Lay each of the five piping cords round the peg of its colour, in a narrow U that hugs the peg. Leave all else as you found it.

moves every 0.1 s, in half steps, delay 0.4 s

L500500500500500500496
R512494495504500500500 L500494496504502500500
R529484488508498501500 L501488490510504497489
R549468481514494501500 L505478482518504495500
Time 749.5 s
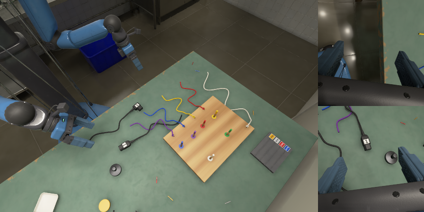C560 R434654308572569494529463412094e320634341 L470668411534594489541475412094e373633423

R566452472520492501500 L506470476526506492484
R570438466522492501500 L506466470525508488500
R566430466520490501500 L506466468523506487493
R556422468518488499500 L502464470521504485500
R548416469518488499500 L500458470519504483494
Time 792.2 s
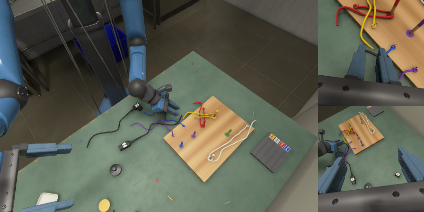C560 R456589263578558522528500404094e392597315 L515674344571567481475500403038e472647434

L432502526500532502500
L432502526500532502500
L432502526500534502500
L430502526502534502500
L432502526502532502500
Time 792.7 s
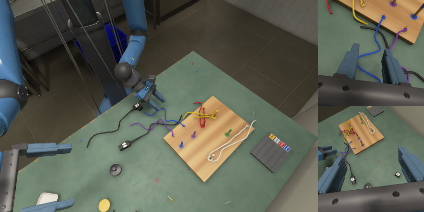C560 R456589263578558522528500404094e392597315 L495673351562568461446500416043e475645452

L443502522500526502500
L457502515500520502500
L476502507
L492502502500504500500
hold
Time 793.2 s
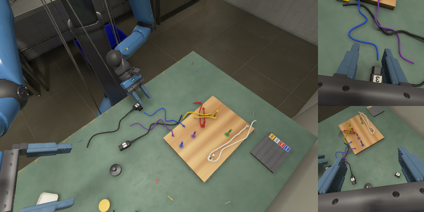C560 R456589263578558522528500404094e392597315 L478673358548569446425500434043e486641461

hold
L513516483500500500486
L526532464
L533540454
L533542452
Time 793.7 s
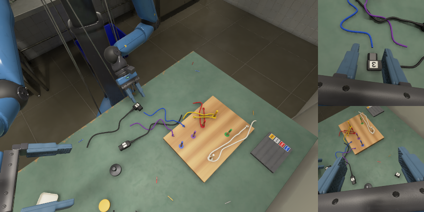C560 R456589262578558522527500404094e392597315 L474673359544569442420500440043e488641462

L528538460
L520532473
L513528483
L507524490
L504514496
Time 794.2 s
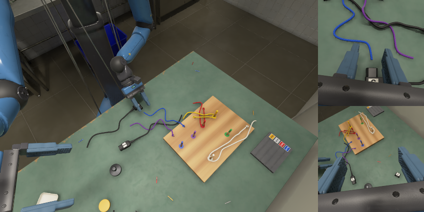C560 R456589263578558522527500404094e392597315 L482683349544569443420500439043e479643458

hold
hold
L500500500500500500472
hold
hold
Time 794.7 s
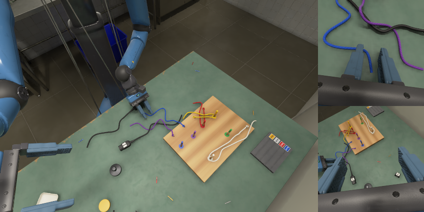C560 R456589263578558522527500404094e392597315 L484689345544569442420500440029e477644456

hold
hold
hold
hold
hold
L520476501
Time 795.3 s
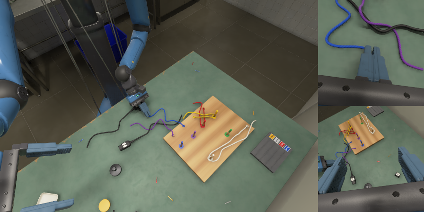C560 R456589263578558522527500404094e392597315 L484689345544569442420500440003e477644456

L540450503500498500500
L553432513
L560424522
L557416518
L553414507498498498500
L545420483
L540434461500498498500
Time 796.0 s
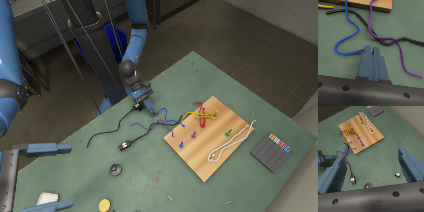C560 R456589262578558522527500404094e392597315 L495675348544569443421500439003e473643461

L536462440498498498500
L535490424498498498500
L539508413498498498500
L543520413496500496500
L552536427
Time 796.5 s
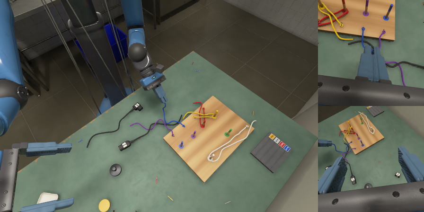C560 R456589263578558522527500404094e392597315 L508656341545568442421500438003e469646448

L560548440498498498500
L562538438498498498500
L560522432496500498500
L556510430
L546504433498498498500
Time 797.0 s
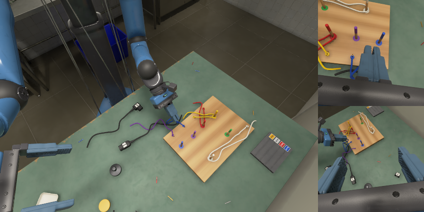C560 R456589262578558522527500404094e392597315 L520662321547566441422500437003e473647428

L520500437
L488500443
L457498449
L437498460
L433500488
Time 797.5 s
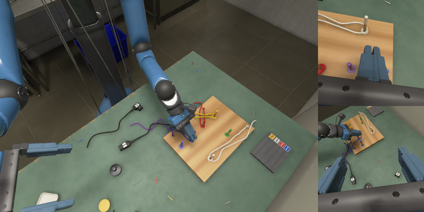C560 R456589262578558522527500404094e392597315 L534667302549564441423500436003e480644410

L439500522
L453502553
L469504576500498502500
L498510588502498502500
L524516593
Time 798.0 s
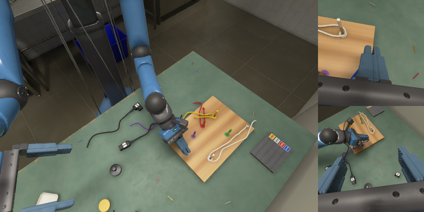C560 R456589262578558522527500404094e392597315 L521667293549564441423500436003e476643407

L536520594502498502500
L536526592502498502500
L531538586
L527548578502498500500
L520548563
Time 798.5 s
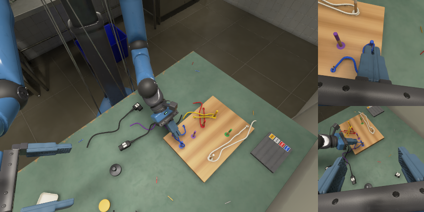C560 R456589263578558522528500404094e392597315 L520670318549565442424500435003e473647428

L513540547
L510530535
L508522528502500502500
L503512516
hold
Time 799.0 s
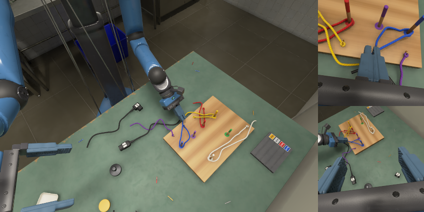C560 R456589263578558522527500404094e392597315 L526681336549566443424500435003e467646444

hold
hold
L500500502500498500520
hold
hold
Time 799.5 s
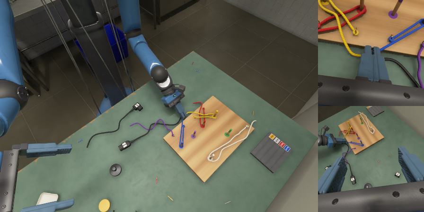C560 R456589262578558522527500404094e392597315 L527685341548567444424500435003e465646447

hold
hold
hold
hold
hold
